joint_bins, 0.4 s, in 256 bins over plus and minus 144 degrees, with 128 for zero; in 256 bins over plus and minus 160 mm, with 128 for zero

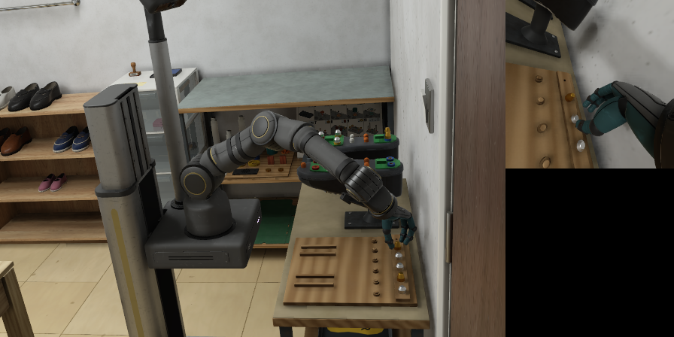R joints 9 52 -41 65 70 75 -97, 571 -189 63, 0 0 -100, 77 64 0, 25, tips 13 21 104, 20 58 105, 5 58 105. Torso joints 406. Base. Camera 515 -1448 790, -20 90 -38, 98 17 -11

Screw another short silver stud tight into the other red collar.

128 129 129 129 129 126 126 79 128 128 128 128 128 128 128 128 128 128 128 128 128
